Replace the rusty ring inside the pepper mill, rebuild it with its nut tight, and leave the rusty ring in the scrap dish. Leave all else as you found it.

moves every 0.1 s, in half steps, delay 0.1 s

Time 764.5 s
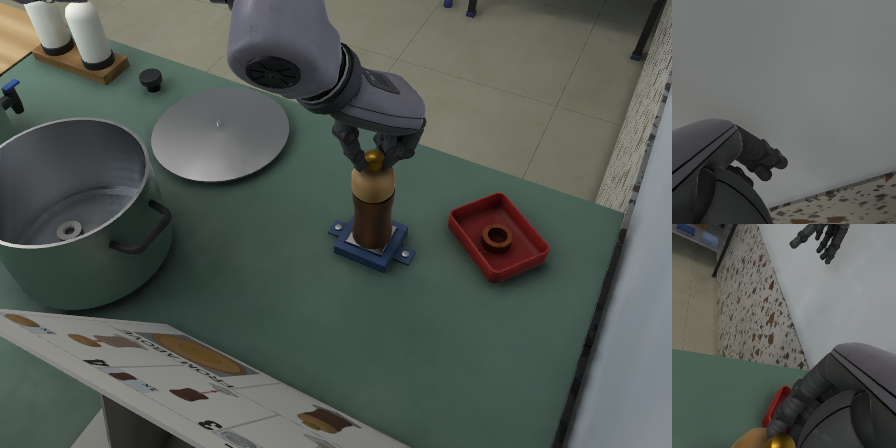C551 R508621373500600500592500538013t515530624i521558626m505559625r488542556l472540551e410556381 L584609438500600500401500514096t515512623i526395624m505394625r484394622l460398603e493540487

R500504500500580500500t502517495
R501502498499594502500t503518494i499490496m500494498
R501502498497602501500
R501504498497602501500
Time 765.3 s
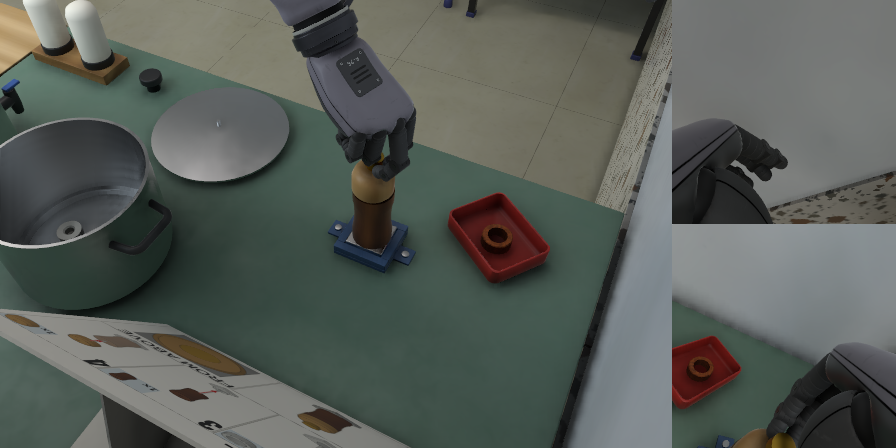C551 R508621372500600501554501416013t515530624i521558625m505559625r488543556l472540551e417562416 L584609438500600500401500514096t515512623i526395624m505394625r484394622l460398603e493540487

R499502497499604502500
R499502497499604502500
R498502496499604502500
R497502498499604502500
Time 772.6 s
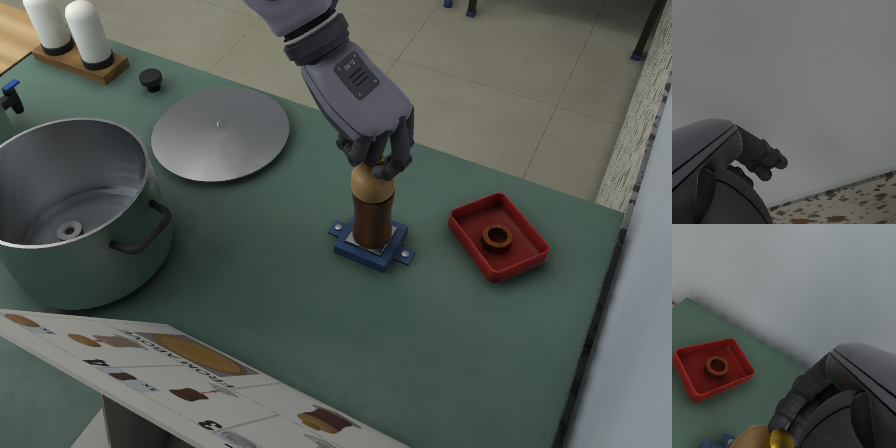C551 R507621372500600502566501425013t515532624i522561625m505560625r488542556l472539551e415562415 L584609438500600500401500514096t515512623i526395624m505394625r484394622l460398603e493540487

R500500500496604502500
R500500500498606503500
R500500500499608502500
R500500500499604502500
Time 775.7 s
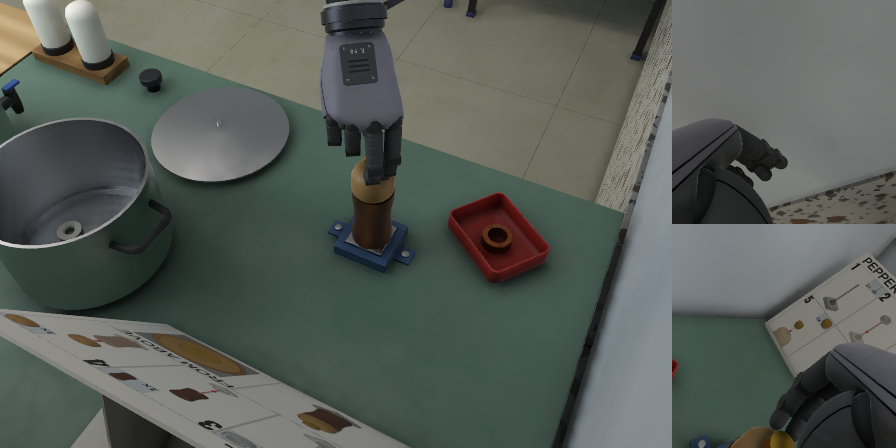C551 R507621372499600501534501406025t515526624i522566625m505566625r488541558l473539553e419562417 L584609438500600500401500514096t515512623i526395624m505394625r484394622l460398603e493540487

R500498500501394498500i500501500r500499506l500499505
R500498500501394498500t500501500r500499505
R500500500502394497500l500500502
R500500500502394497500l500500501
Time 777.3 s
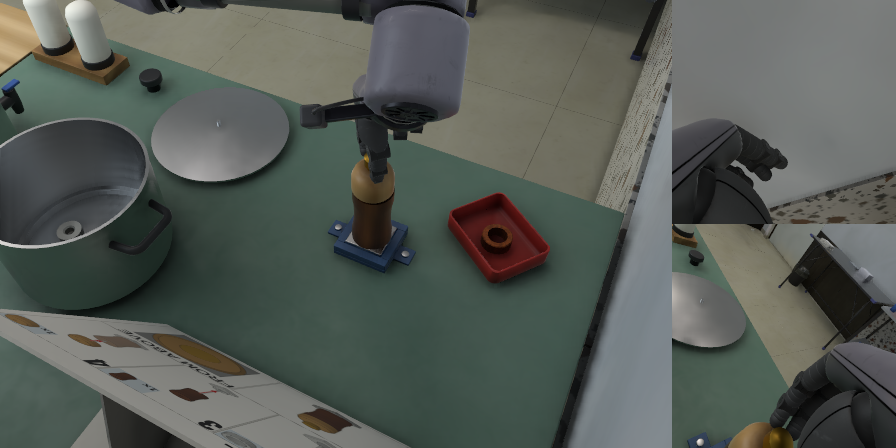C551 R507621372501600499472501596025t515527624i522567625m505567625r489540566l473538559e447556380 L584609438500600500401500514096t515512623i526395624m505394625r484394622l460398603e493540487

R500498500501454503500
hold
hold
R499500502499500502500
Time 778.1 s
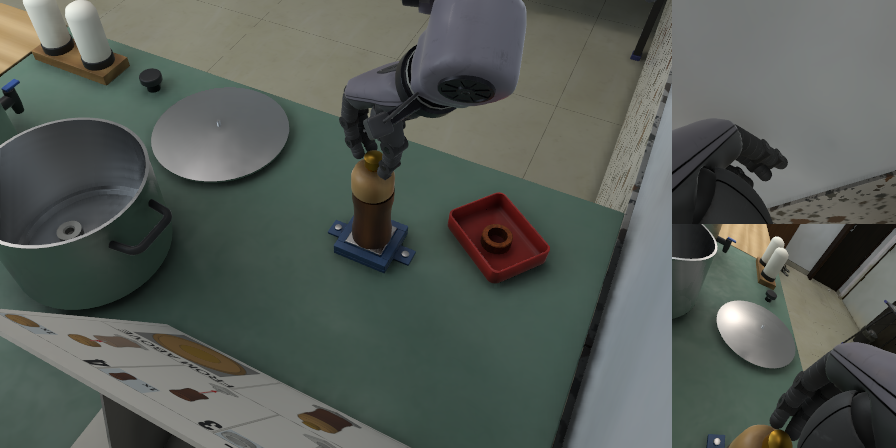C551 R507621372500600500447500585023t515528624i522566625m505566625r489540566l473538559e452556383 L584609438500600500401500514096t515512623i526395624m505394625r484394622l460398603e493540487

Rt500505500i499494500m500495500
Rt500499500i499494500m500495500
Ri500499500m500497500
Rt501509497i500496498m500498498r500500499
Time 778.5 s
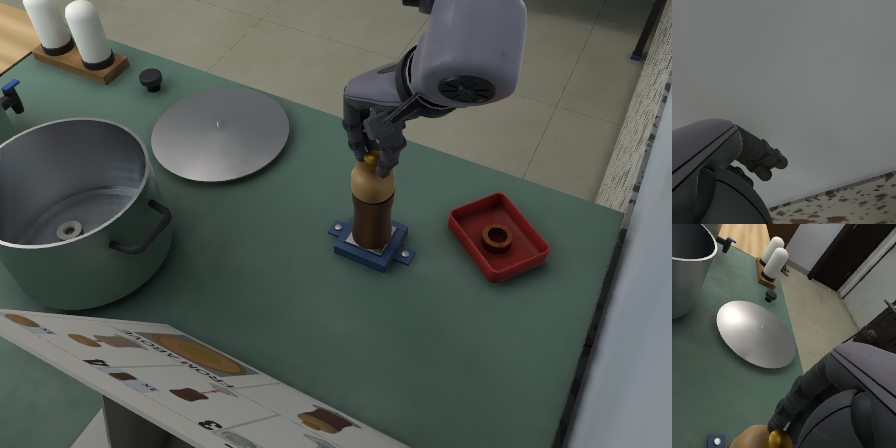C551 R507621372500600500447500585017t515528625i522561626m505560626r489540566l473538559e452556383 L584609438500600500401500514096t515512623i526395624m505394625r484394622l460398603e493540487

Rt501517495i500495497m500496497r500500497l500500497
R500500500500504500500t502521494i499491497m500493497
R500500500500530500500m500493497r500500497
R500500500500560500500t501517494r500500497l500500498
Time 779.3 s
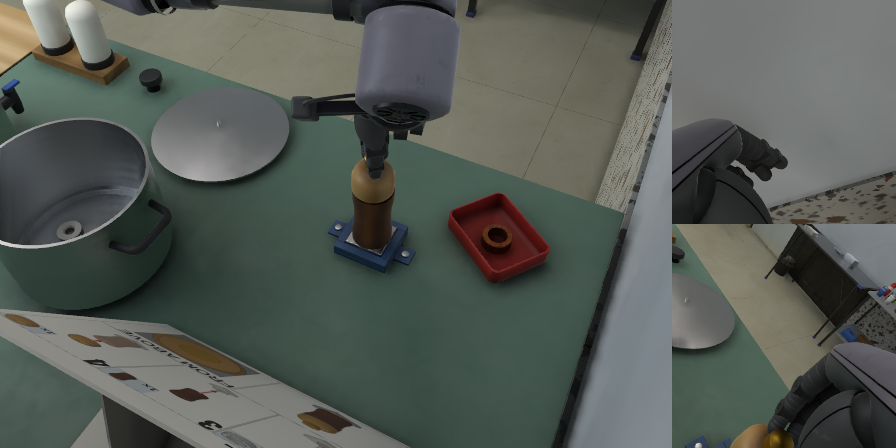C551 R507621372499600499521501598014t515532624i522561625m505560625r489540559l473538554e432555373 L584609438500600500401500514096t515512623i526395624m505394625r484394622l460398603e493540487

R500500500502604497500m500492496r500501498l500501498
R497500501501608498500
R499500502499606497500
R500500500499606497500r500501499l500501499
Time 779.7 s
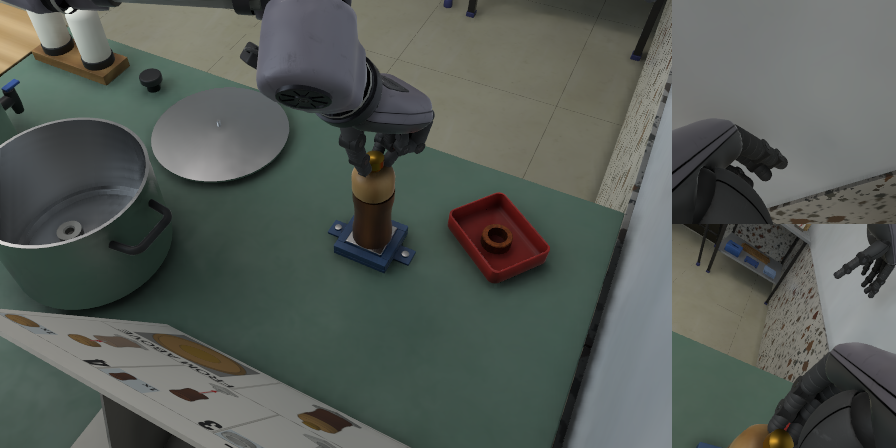C551 R507621372499600500583501556014t515532625i522561625m505560625r488541557l473539552e413555376 L584609438500600500401500514096t515512623i526395624m505394625r484394622l460398603e493540487

R500500500499606497500
R500500500498606499500
R500500500497606501500
R500500500497606501500
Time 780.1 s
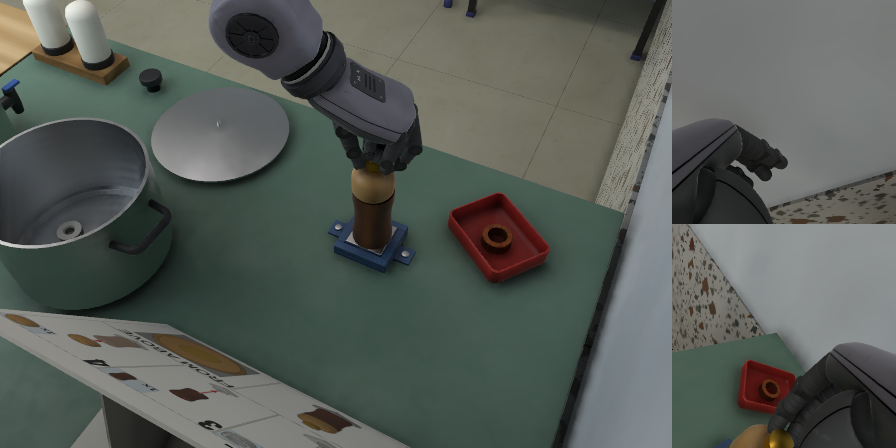C551 R507621372499600502599501483013t515532625i522561625m505560625r488542556l472540552e407559396 L584609438500600500401500514096t515512623i526395624m505394625r484394622l460398603e493540487

R502500501497608501500
R502500501497606501500
R500500500497604501500
R500500500497608501500
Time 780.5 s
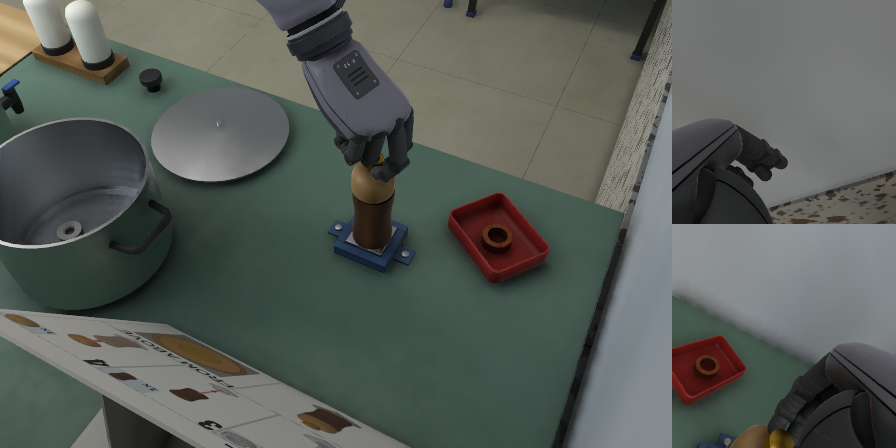C551 R507621372500600502558502419014t515532625i522561625m505560625r488542556l472540552e415562415 L584609438500600500401500514096t515512623i526395624m505394625r484394622l460398603e493540487

R502500501497606501500
R500500500496606502500
R500500500498606503500
R500500500499606502500
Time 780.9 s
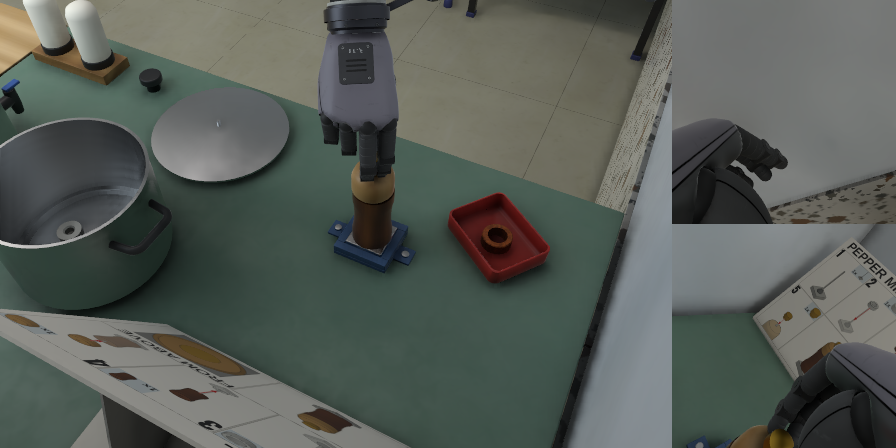C551 R507621372501600501485501401013t515532625i522561625m505560625r488542556l472540552e432562419 L584609438500600500401500514096t515512623i526395624m505394625r484394622l460398603e493540487

R500500500499604502500
R498500499501604503500
R498500499501594503500
R498500499501580503500
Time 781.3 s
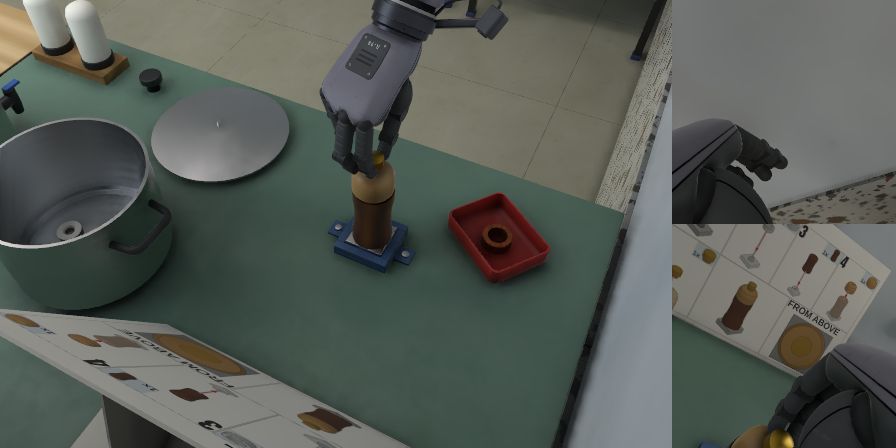C551 R507621372502600500423501437013t514532625i522561625m505560625r488542556l472540552e450560413 L584609438500600500401500514096t515512623i526395624m505394625r484394622l460398603e493540487

R500498500501546503500t504518494m500493497r500501499l500501499
R498498499501518503500
Rt503515495i499492497m500494497
R500500500t502512496i499493498m500495498
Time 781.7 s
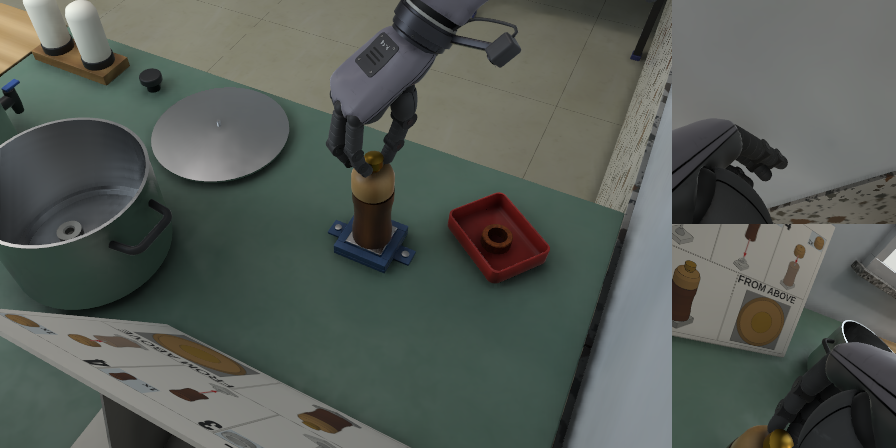C551 R507621372500600500411500454014t516532625i522561625m505560625r488543555l472541551e454559411 L584609438500600500401500514096t515512623i526395624m505394625r484394622l460398603e493540487

hold
Rt502513496
Rt501510497i500495498m500496498
Rt500503499i500498499m500499499
R500500500500494500500t500499500i500501500m500501500
R500500500500470500500
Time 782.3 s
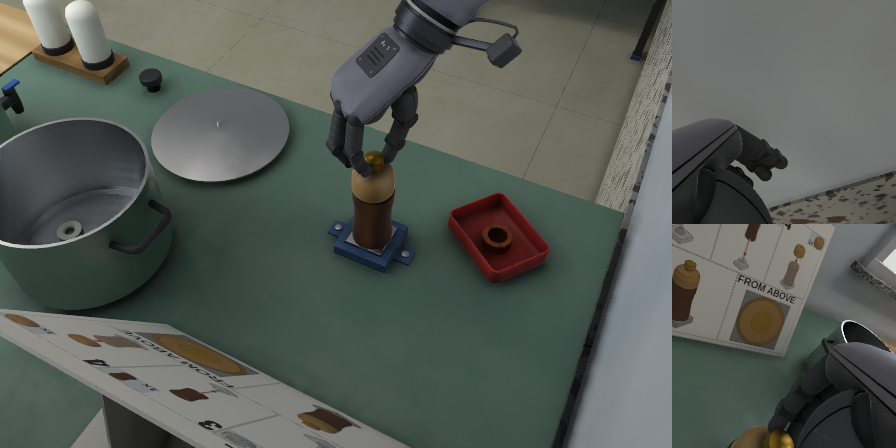C551 R507621372500600500412500453016t515530624i522562625m505561625r488543555l472541551e454559411 L584609438500600500401500514096t515512623i526395624m505394625r484394622l460398603e493540487

R500500500500440500500i500501500m500501500
R497500501500414500500t500499500i500501500m500501500
R497500501500402500500t500497500i500503500m500503500
R497502501500396500500t500495500i501505500m500504500r500499503l500499502
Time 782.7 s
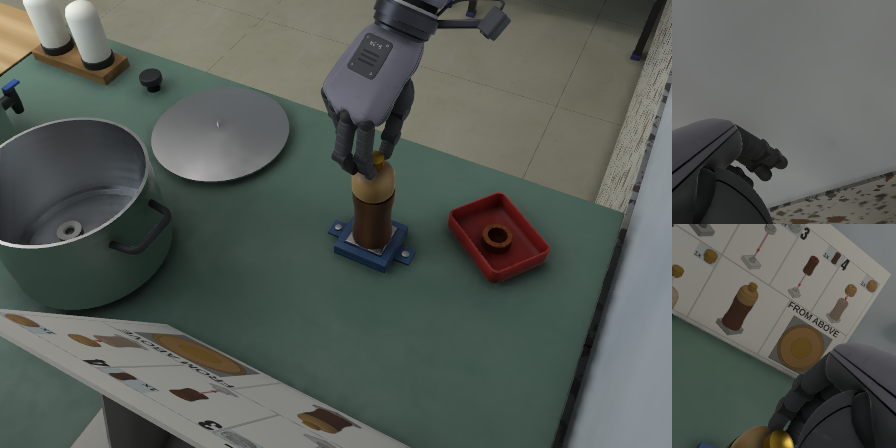C551 R507621372500600501451501413020t515528625i522564626m505563625r488543555l472541551e442561417 L584609438500600500401500514096t515512623i526395624m505394625r484394622l460398603e493540487

R500500500499394497500t500497500i500504500r500497506l500499504
R500500500499394497500t500499500i500502500m500502500r500497507l500499504
R498500499499396497500t500501500r500499506l500499505
R500500500499396497500r500500504
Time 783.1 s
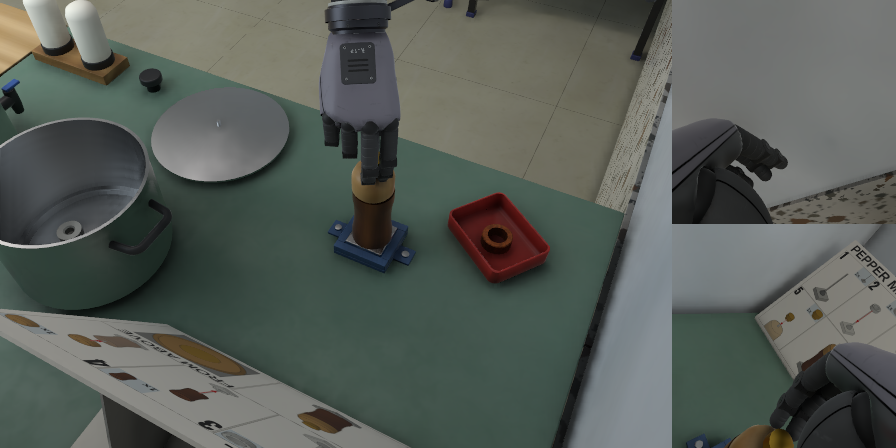C551 R507621372499600501524501403026t515526625i522568626m505566625r489540563l473539555e424562419 L584609438500600500401500514096t515512623i526395624m505394625r484394622l460398603e493540487

R498498499499392497500r500500503l500499503
R498498499501394498500l500499502
R501498498501396498500l500499502
R501500498501394498500
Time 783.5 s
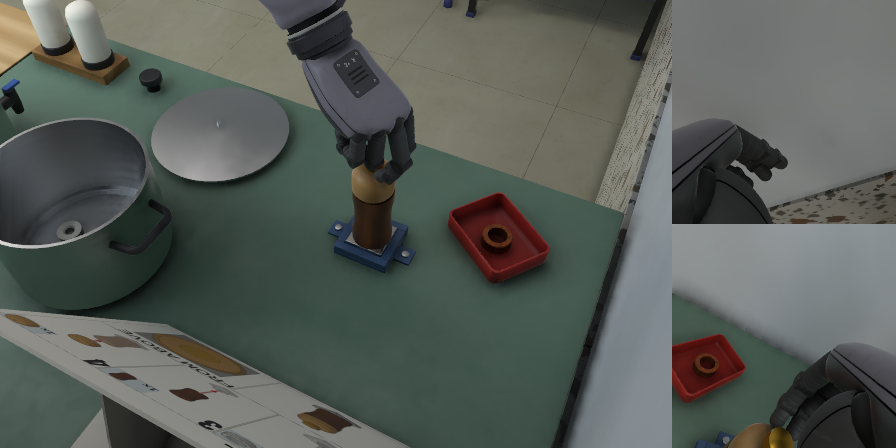C551 R507621372499600500585501448026t516526625i522568626m505567625r489540566l473538559e410561408 L584609438500600500401500514096t515512623i526395624m505394625r484394622l460398603e493540487

R500500500501394498500
R500498500503392499500
R503496499503394499500
R503496499503394499500
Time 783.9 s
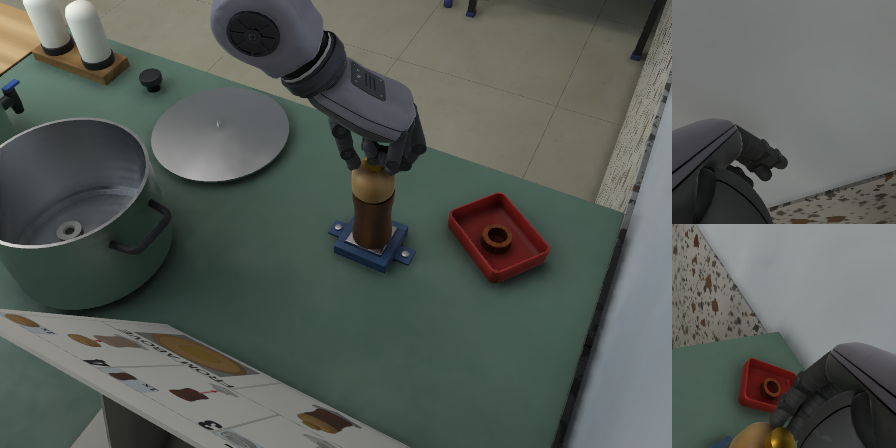C551 R507621372499600499598501522026t516526625i522568626m505567625r489540566l473538560e408557386 L584609438500600500401500514096t515512623i526395624m505394625r484394622l460398603e493540487

R500498500504394500500
R500498500504394500500
R501498498504394500500
R502498501504392500500
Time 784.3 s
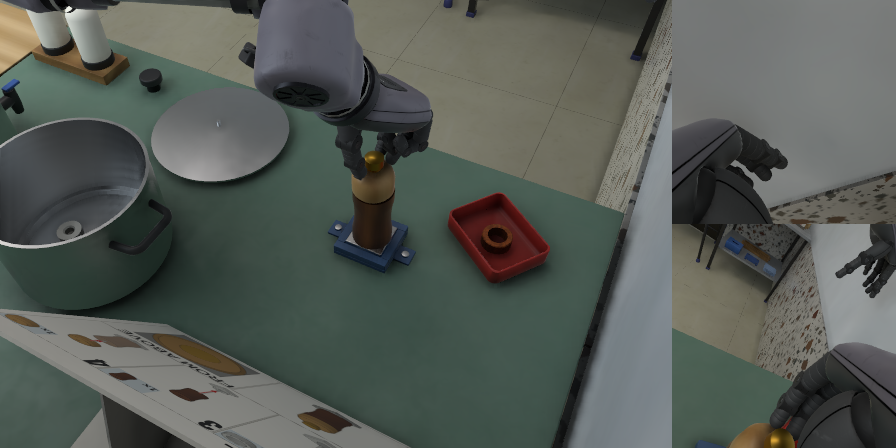C551 R507622372500600499555501584026t516526625i522568626m505567625r489540566l473538560e421555373 L584609438500600500401500514096t515512623i526395624m505394625r484394622l460398603e493540487

R502498501502394501500
R502498501502394501500
R500498500501394503500
R500498500501406503500
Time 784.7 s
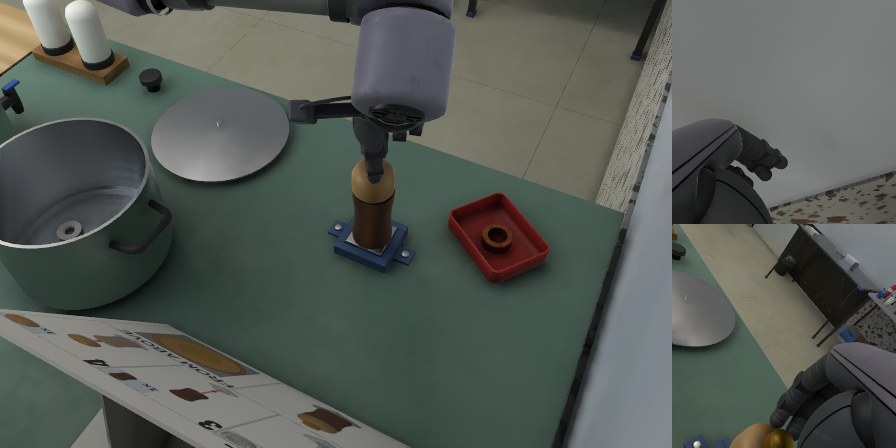C551 R507621372501600499481501598026t516526625i522568626m505567625r489540566l473538560e442556377 L584609438500600500401500514096t515512623i526395624m505394625r484394622l460398603e493540487

R501498503501422503500
R501498503501452503500
R500498500
hold
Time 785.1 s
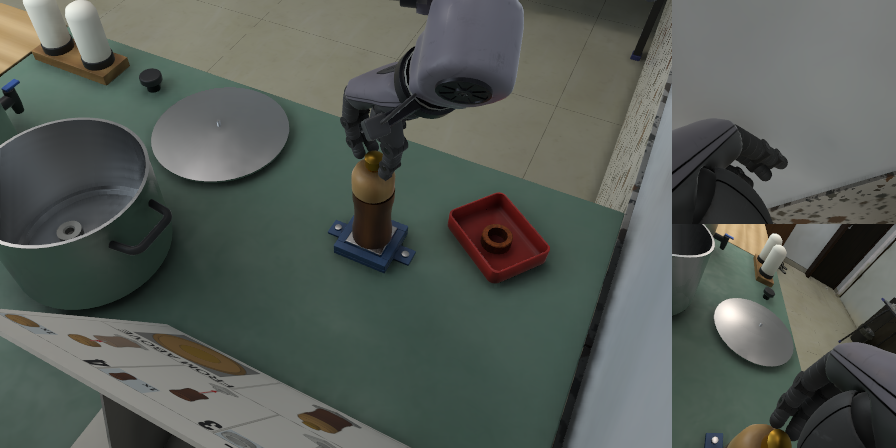C551 R507621372501600500447500585026t516526625i522568626m505567625r489540566l473538560e452556383 L584609438500600500401500514096t515512623i526395624m505394625r484394622l460398603e493540487

R500500500499500502500
hold
hold
Rt499503500i500497500m500499501
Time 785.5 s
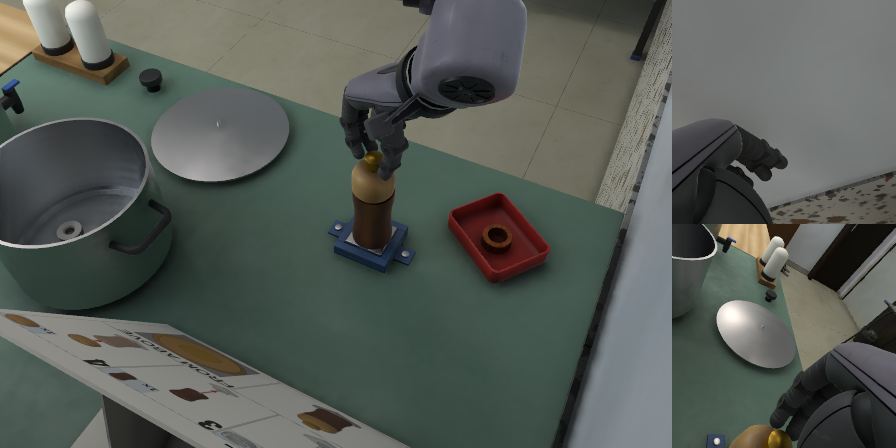C551 R507621372500600500447500585026t516526625i522568626m505567625r489540566l473538560e452556383 L584609438500600500401500514096t515512623i526395624m505394625r484394622l460398603e493540487

Rt499506500i499494500m500496501
R500500500i499494500m500495500
Rt500501500i499494500m500494500
Rm500494499
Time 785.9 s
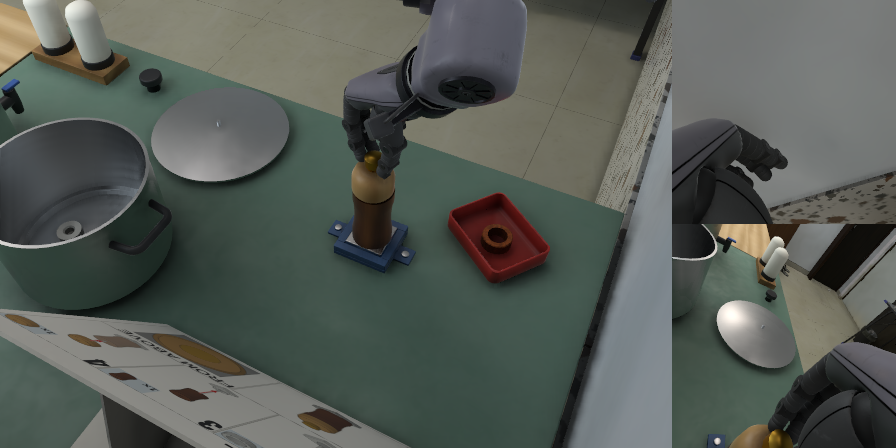C551 R507621372500600500447500585017t515530625i522562626m505562626r489540566l473538560e452556383 L584609438500600500401500514096t515512623i526395624m505394625r484394622l460398603e493540487

Ri500499499m500494499
Rt501508498i500496499m500498499
R501500498500504500500t501515496i499493498m500497498r500500498l500500498
R501500498500530500500t501516496m500496498r500500497
R501500498500562500500i499492497m500495497r500500497l500500497
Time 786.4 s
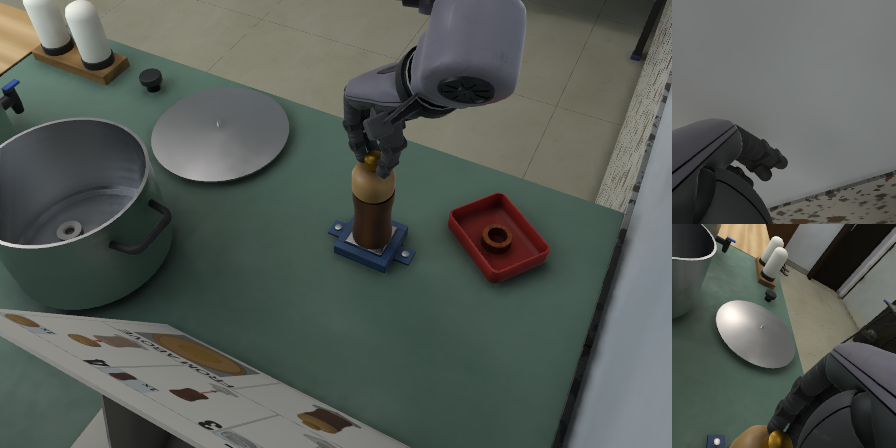C551 R507621372500600500449500586015t514531624i522561626m505560626r489540565l473538559e451556382 L584609438500600500401500514096t515512623i526395624m505394625r484394622l460398603e493540487

R498502499500586500500t502514496m500493497r500500497
R498500499500600500500t503516495i499491497m500492496r500500497l500500498
R498500499501606498500t503518494i499491497r500500497l500500498
R498500499501606498500i499490497m500491496r500501497l500500498
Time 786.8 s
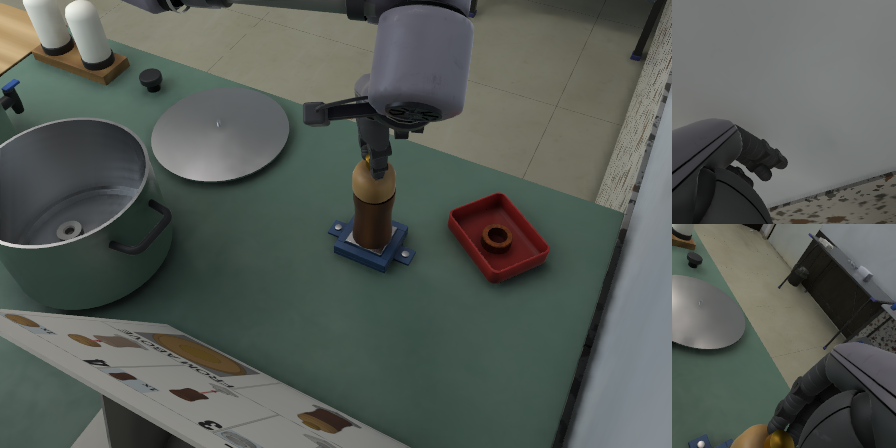C551 R507621372499600499510501599014t514531624i522560626m505560625r489540561l473538556e432555373 L584609438500600500401500514096t515512623i526395624m505394625r484394622l460398603e493540487

R498500499501606498500r500501497l500500498
R500500500501606498500l500501498
R500500500499606497500
R499500502499606497500r500501499l500501498
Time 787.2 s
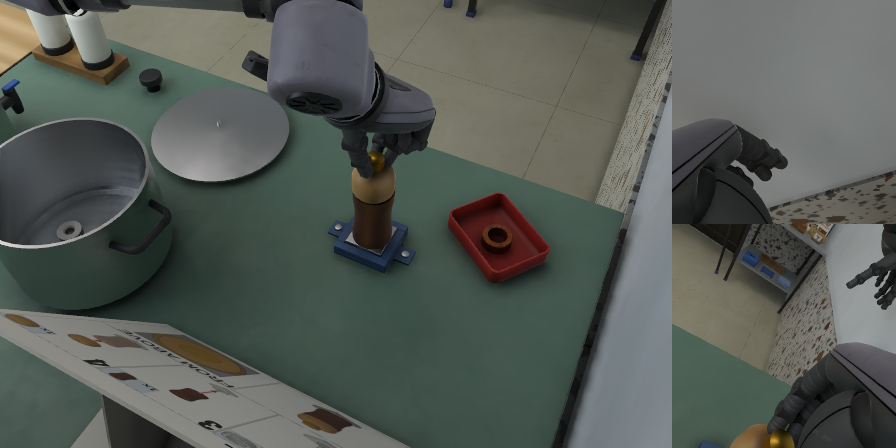C551 R507621372499600500577501563013t514532624i522560626m505560625r488541557l473538553e413555376 L584609438500600500401500514096t515512623i526395624m505394625r484394622l460398603e493540487

R499500502498604499500
R500500500498608499500
R500500500498606499500m500492497r500501499l500501499
R500500500497606501500
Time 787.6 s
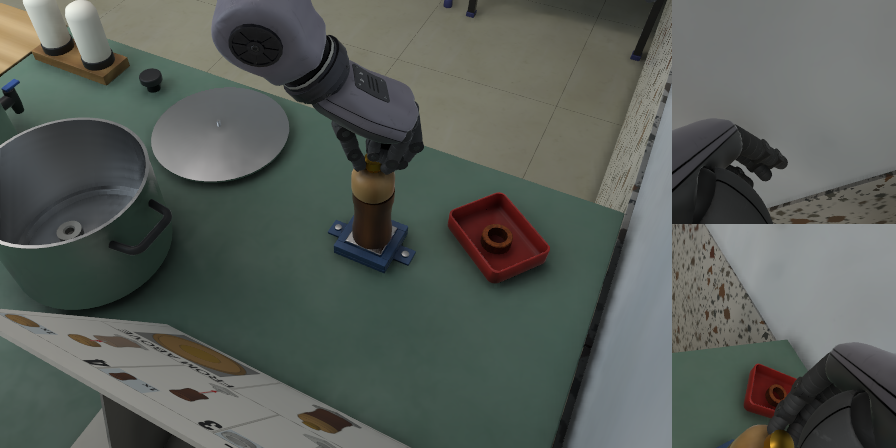C551 R507621372499600502600501492013t514532624i522560626m505560625r488542556l472539551e407559396 L584609438500600500401500514096t515512623i526395624m505394625r484394622l460398603e493540487

R500500500497606501500
R502500501496608500500
R500500500497606501500
R500500500497604501500
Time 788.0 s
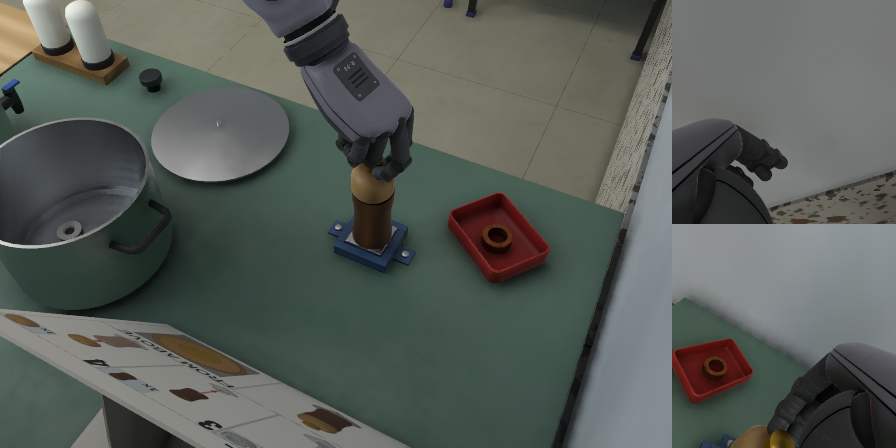C551 R507621372501600502566501425014t514532624i522560626m505560625r488543556l472540551e415562415 L584609438500600500401500514096t515512623i526395624m505394625r484394622l460398603e493540487

R500500500496606502500
R500500500498606503500
R500500500499604502500
R500500500499606502500t504518494
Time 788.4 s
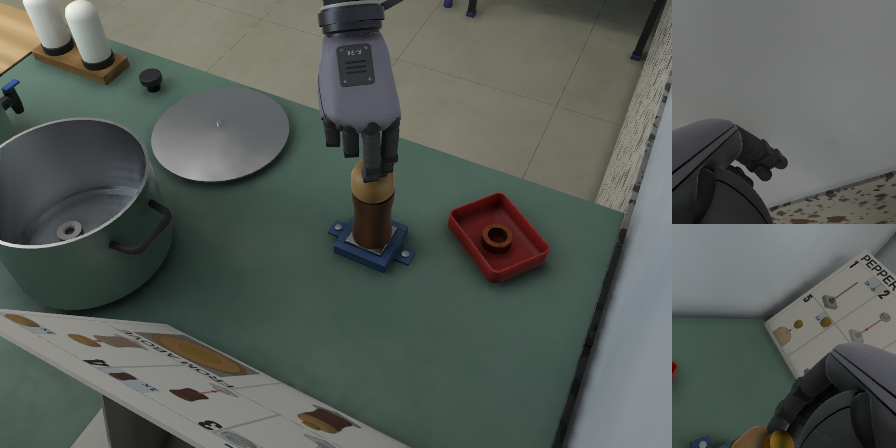C551 R507621372501600501495501400013t514532624i522560626m505560625r488543556l472540551e432562419 L584609438500600500401500514096t515512623i526395624m505394625r484394622l460398603e493540487

R499500502501606503500
R500500500501604503500
R500500500501596503500
R500498500501578503500
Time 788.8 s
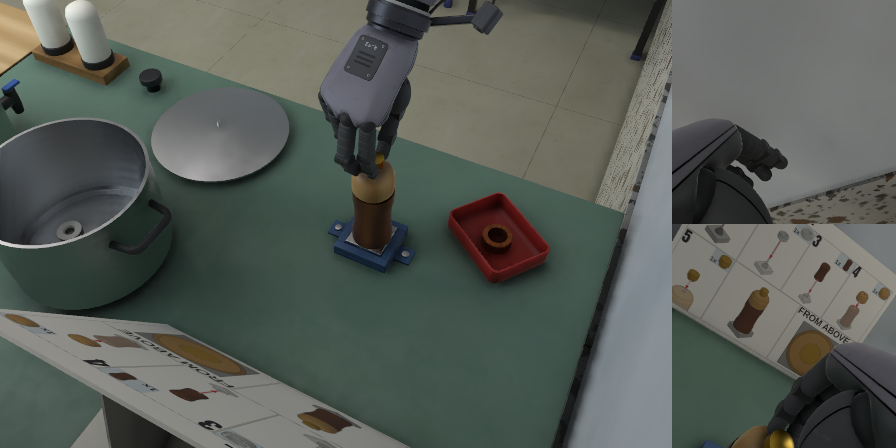C551 R507622372502600500428501431013t515532624i522560626m505560625r488543556l472540551e450560413 L584609438500600500401500514096t515512623i526395624m505394625r484394622l460398603e493540487

R500498500501546503500
hold
hold
hold
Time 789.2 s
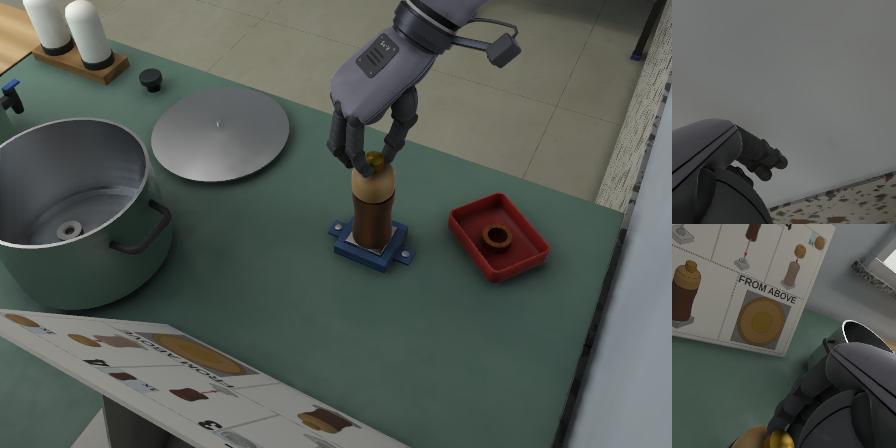C551 R507621372500600499411500454013t515532624i522560626m505560625r488543556l472540551e455559411 L584609438500600500401500514096t515512623i526395624m505394625r484394622l460398603e493540487

R500500500t502513496i499492497m500494497
R500500500500494500500t501505499i500497499m500498499
R500500500500470500500t500499500i500501500m500501500
R500500500500440500500
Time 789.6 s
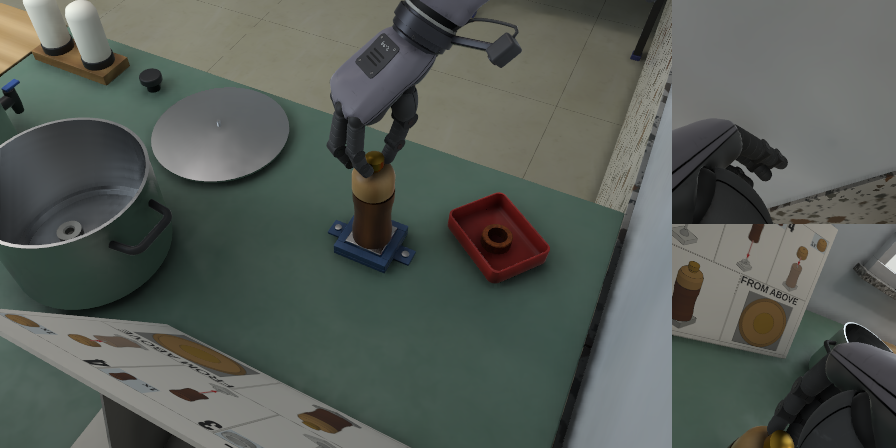C551 R508621372500600500416500446016t515530625i522561626m505561625r488543556l472540551e453559412 L584609438500600500401500514096t515512623i526395624m505394625r484394622l460398603e493540487

R497502501500416500500i500501500m500501500
R499500502500404500500t500499500m500501500
R500500500500398500500t500497500i500502500m500503500
R498500499500392500500t500495500i501506500m500505500r500499503l500499502
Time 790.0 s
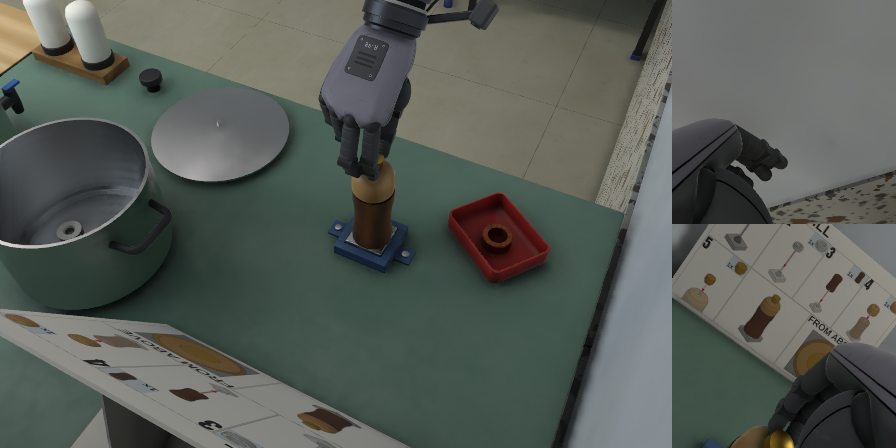C551 R508621372500600501468500405019t515528625i522563626m505563625r488543556l472540551e438562418 L584609438500600500401500514096t515512623i526395624m505394625r484394622l460398603e493540487

R497500501499394497500t500497500i501505500r500499505l501498505
R497500501499394497500t500500499r500499505l501498506
R500500500499396497500t500501500r500499505l500499505
R501500498501394498500t500501500i500499499r500499505l500500504
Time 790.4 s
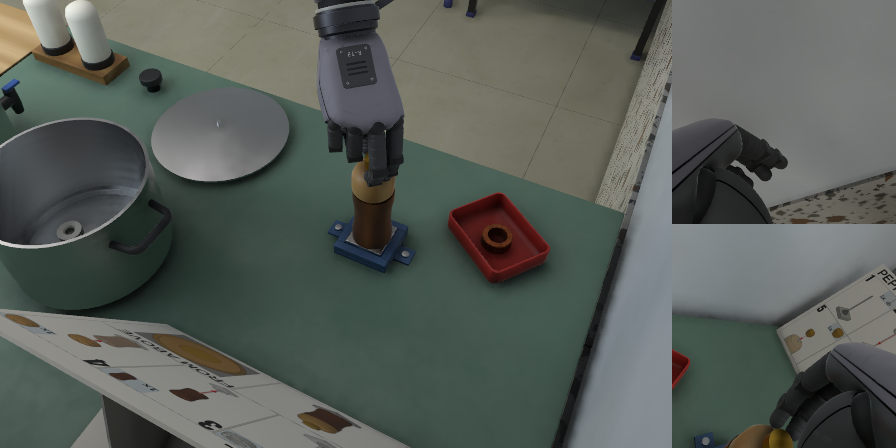C551 R507622372499600500544501410026t515526624i522568626m505567625r488541562l473538557e419562417 L584609438500600500401500514096t515512623i526395624m505394625r484394622l460398603e493540487

R498500499501396498500r500499504
R498498499502394497500
R500498500502394497500
R501498498501396498500
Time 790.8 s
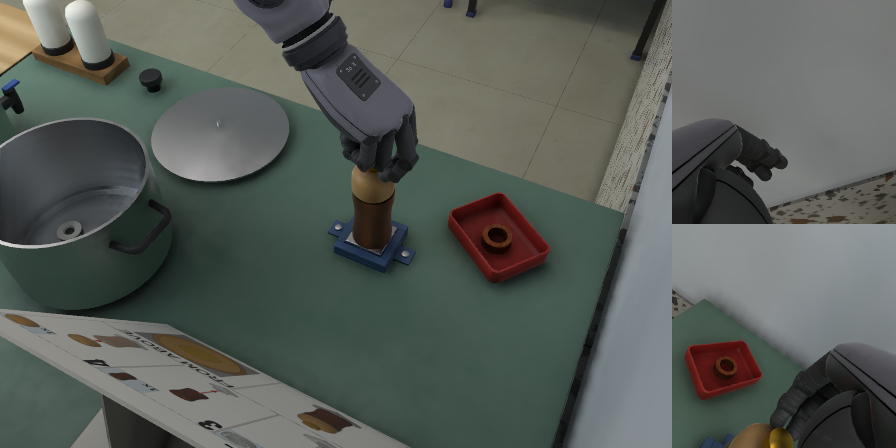C551 R507622372499600500594501465025t515527624i522567625m505567625r489540566l473538559e408560403 L584609438500600500401500514096t515512623i526395624m505394625r484394622l460398603e493540487

R500500500501394498500
R500498500503394499500
R502498501503394499500
R503498499504394500500
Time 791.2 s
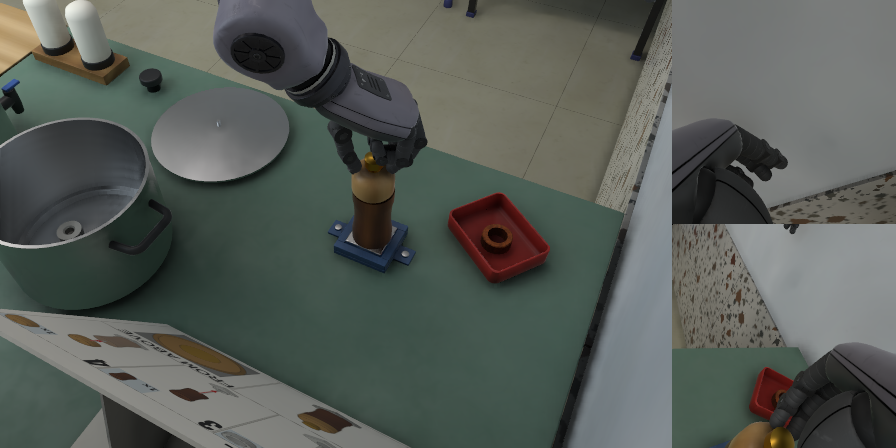C551 R507622372500600498592501540025t515527624i522567625m505567625r489540566l473538559e410556381 L584609438500600500401500514096t515512623i526395624m505394625r484394622l460398603e493540487

R501498498504392500500
R501496498504394500500
R500498500502394501500
R501498503502394501500
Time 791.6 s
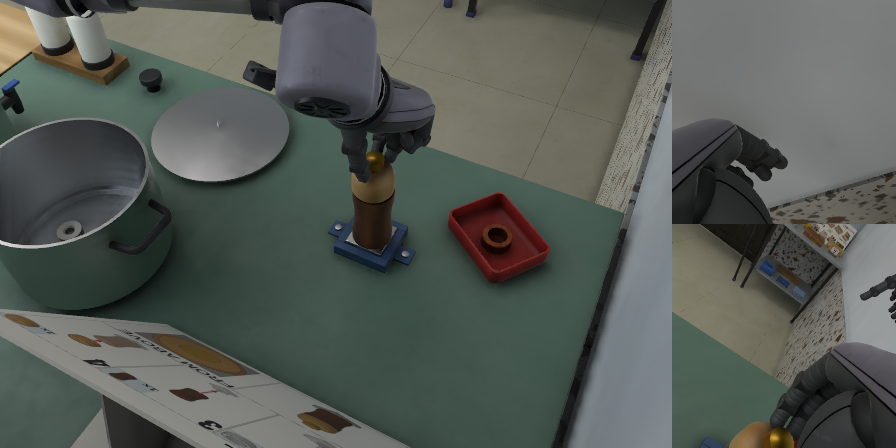C551 R507622372500600499537501593025t515527624i522567625m505567625r489540566l473538559e426555372 L584609438500600500401500514096t515512623i526395624m505394625r484394622l460398603e493540487

R501498503503394502500
R502498501501396503500
R502498501501408503500
R501498503501424503500
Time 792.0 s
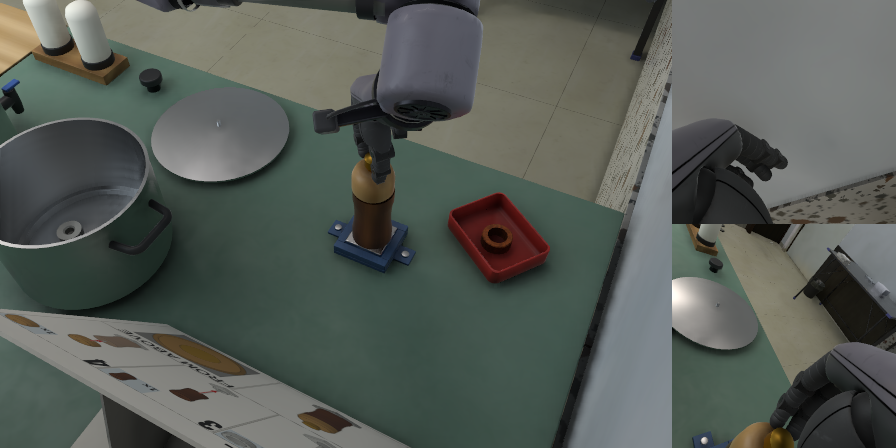C551 R507621372501600500465501594025t515527624i522567625m505567625r489540566l473538559e447556380 L584609438500600500401500514096t515512623i526395624m505394625r484394622l460398603e493540487

R500498500501452503500
hold
hold
hold
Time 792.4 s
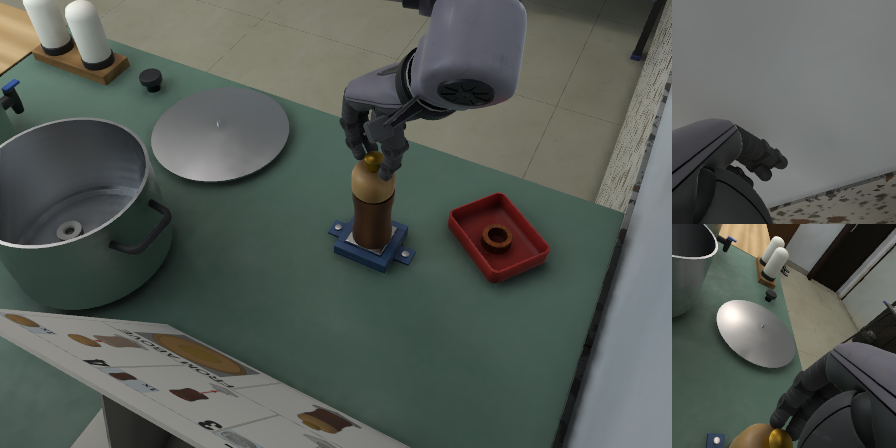C551 R507621372500600500446500584025t515527624i522567625m505567625r489540566l473538559e452556383 L584609438500600500401500514096t515512623i526395624m505394625r484394622l460398603e493540487

R499500502499500502500t500502500m500498500
Rt500505500i500496500m500495500
R500502500t500505500m500495500
Rt500505500i500496500m500495500
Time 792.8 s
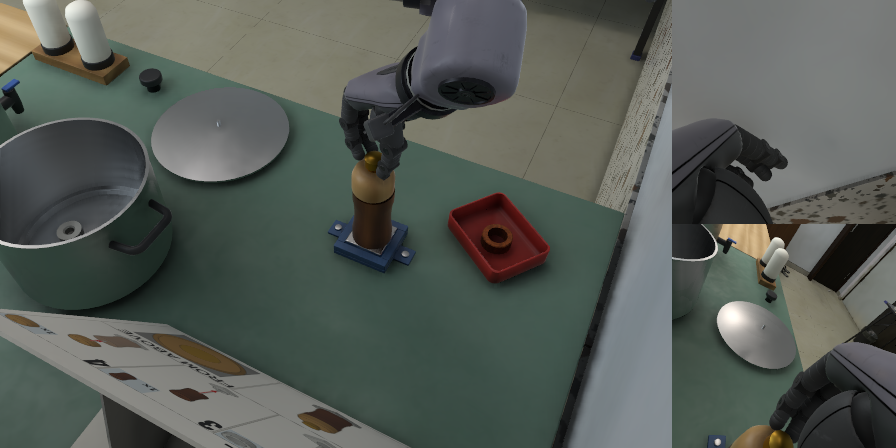C551 R507621372500600500446500584018t515530625i522564625m505562625r489540566l473538559e453556383 L584609438500600500401500514096t515512623i526395624m505394625r484394622l460398603e493540487

Rt500499500i500496500m500495500
Rm500500499
Rt500505499i500499500m500498499
R500500500500506500500t501514496i500498499m500496498r500500498l500500498
R500500500500532500500t501518494i500496498m500493497r500500497
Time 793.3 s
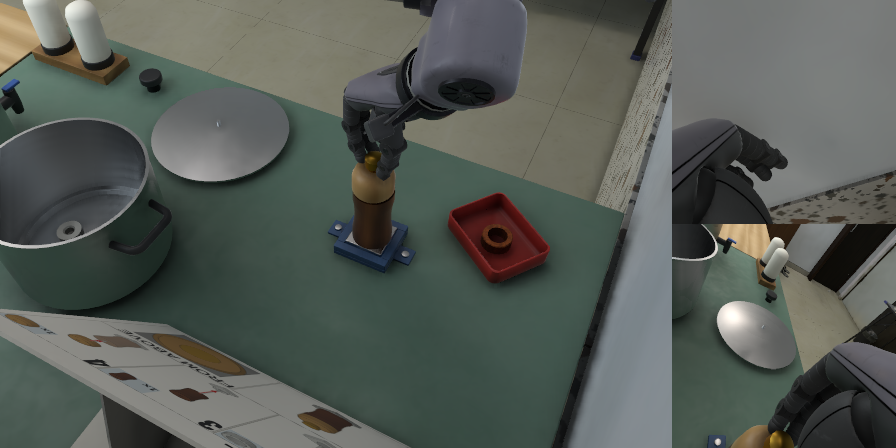C551 R507622372500600500447500585016t515530625i522562625m505561625r489540566l473538559e452556383 L584609438500600500401500514096t515512623i526395624m505394625r484394622l460398603e493540487

R500500500498560499500t501513496r500500497l500500497
R498500499498584499500i500495498r500500497
R498500499500598500500t502514496i500494498m500492497r500500497l500500498
R498500499503604499500t502516495i499493498m500491496l500500498
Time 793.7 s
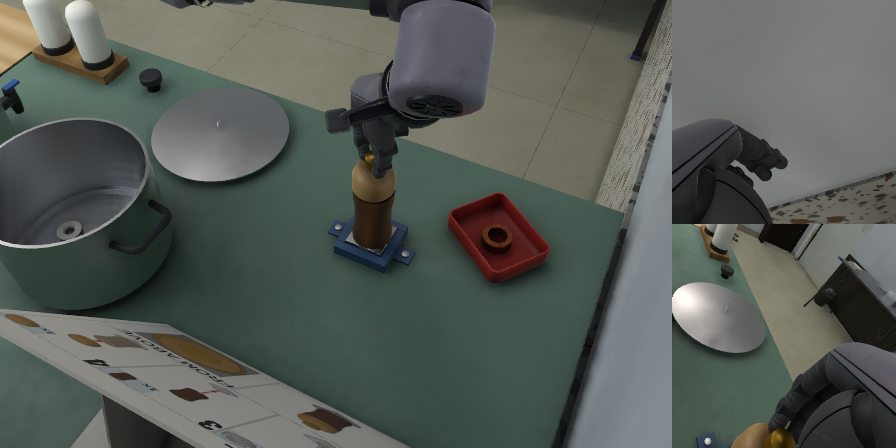C551 R507622372499600499491501600014t515532624i522562625m505561625r489540561l473538556e438556375 L584609438500600500401500514096t515512623i526395624m505394625r484394622l460398603e493540487

R500498500501606498500r500501497l500500498
R500498500501604498500l500501498
R500500500501608498500m500491497r500501497l500501498
R500500500499608497500
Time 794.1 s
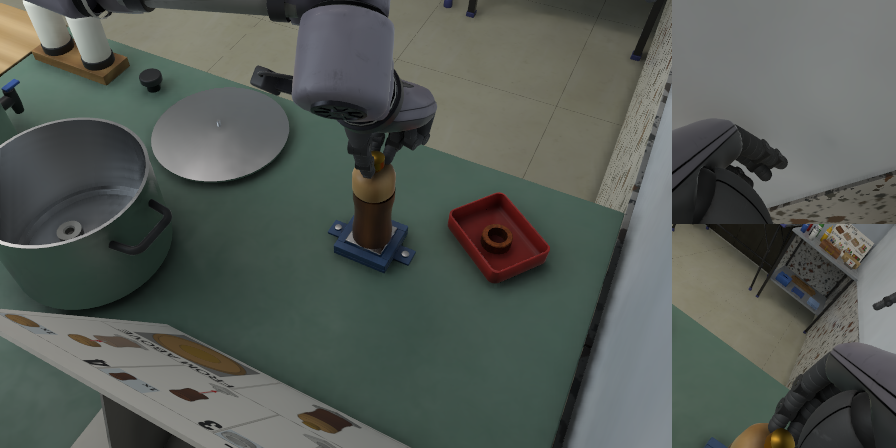C551 R507622372498600500563501578014t515533624i522561625m505561625r488541558l473538553e417555373 L584609438500600500401500514096t515512623i526395624m505394625r484394622l460398603e493540487

R499500502499608497500r500501498l500501498
R499500502498608499500
R500500500498606499500
R501500498497606498500
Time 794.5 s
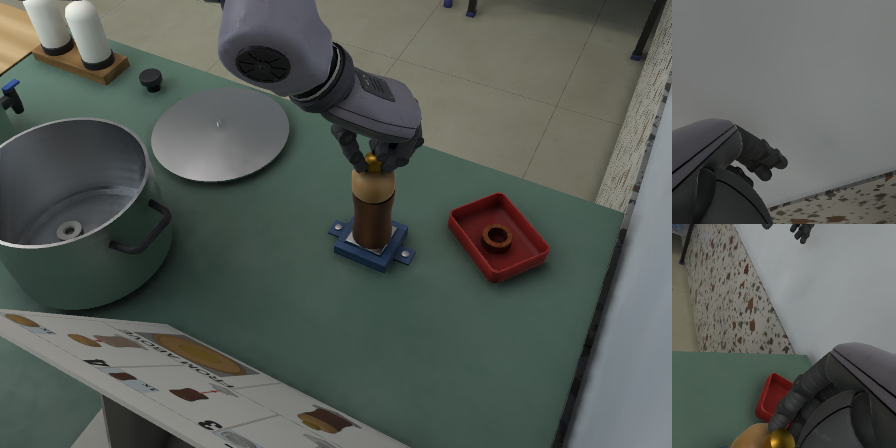C551 R507622372499600501599501511014t515533624i522561625m505561625r488542556l472540551e407558391 L584609438500600500401500514096t515512623i526395624m505394625r484394622l460398603e493540487

R500500500496604500500
R499500502497606501500
R502500501497606501500
R503500499497606501500
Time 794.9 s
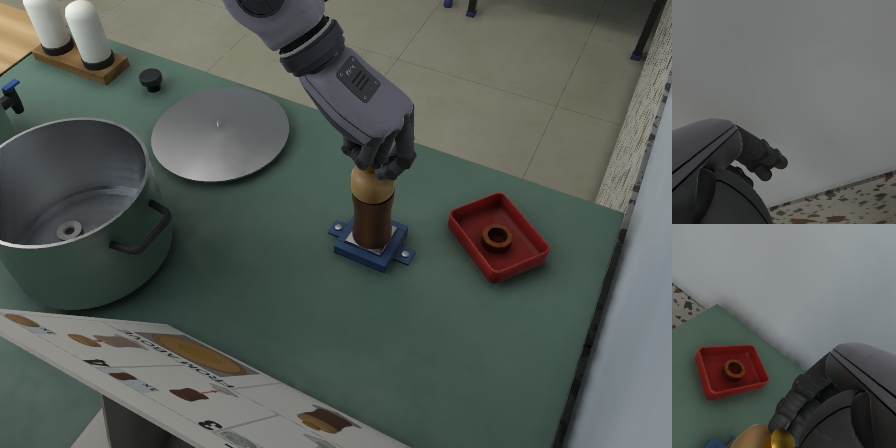C551 R507622372500600502580501439014t515533624i522561625m505561625r488543556l472540551e412561411 L584609438500600500401500514096t515512623i526395624m505394625r484394622l460398603e493540487

R502500501497608501500
R500500500497606501500
R500500500499606502500
R500500500499606502500
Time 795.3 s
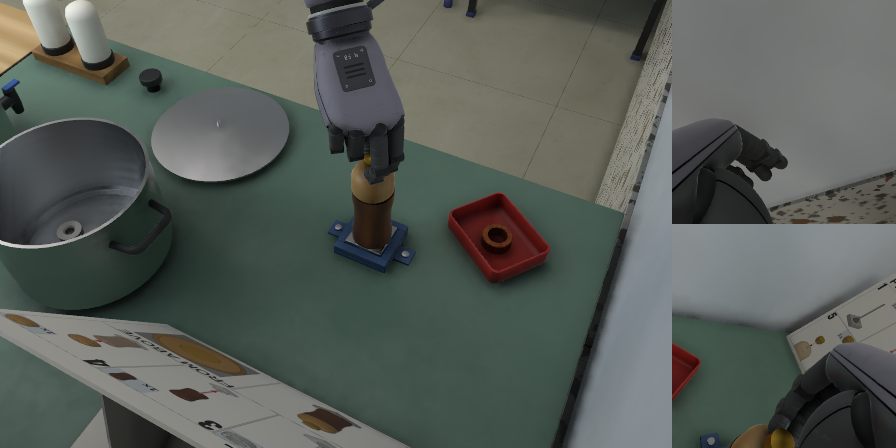C551 R507622372501600501514501401014t515533624i522561625m505561625r488543556l472540551e427562419 L584609438500600500401500514096t515512623i526395624m505394625r484394622l460398603e493540487

R500500500498606503500
R500500500500608504500
R498498499501606503500
R498498499501592503500
